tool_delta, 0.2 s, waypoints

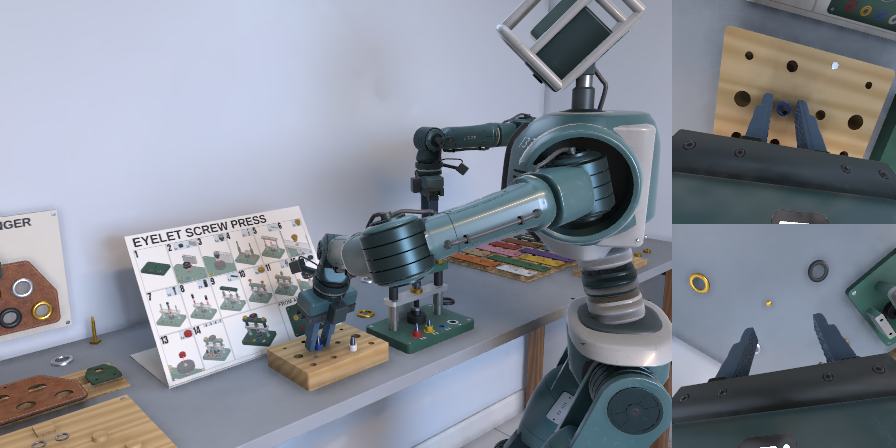R 231 345 1530, 1 100 0, 10 0 -99, 67. L -49 488 1113, -21 94 26, 78 0 63, 27. Base. Camera 540, -1 22 98, 100 3 0

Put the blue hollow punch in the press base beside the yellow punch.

R500500500 L500500500500500500473 B500500500
